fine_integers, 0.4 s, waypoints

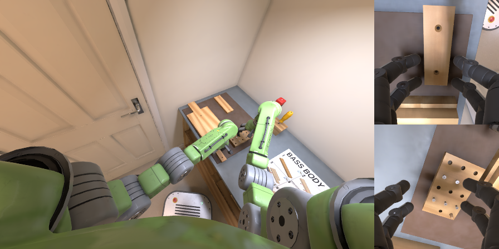R 495 -323 118, 0 0 -100, 55 84 0, 71, tips 18 -44 146, 18 44 147, -18 44 146, -18 -43 146. L 433 -158 33, 0 0 -100, -55 83 0, 44, tips 18 30 146, 18 -30 146, -18 -30 146, -18 30 146. Base. Camera 104 4 798, 55 5 -83, 10 -100 0
49497,-32322,11824,-9003,-30082,-72,7148,1810,-4367,14615,1842,4381,14662,-1842,4368,14635,-1842,-4345,14649,43258,-15798,3336,9047,-30045,32,4384,1812,3009,14630,1842,-2975,14648,-1842,-2958,14620,-1842,3030,14649,0,0,0

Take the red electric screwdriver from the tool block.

49486,-32313,11839,-9002,-30081,-73,7195,1811,-4386,14615,1842,4418,14663,-1842,4405,14636,-1842,-4382,14650,43300,-15739,9054,9045,-30049,31,4380,1812,3035,14628,1842,-2954,14642,-1842,-2913,14614,-1842,2978,14648,7,8,2
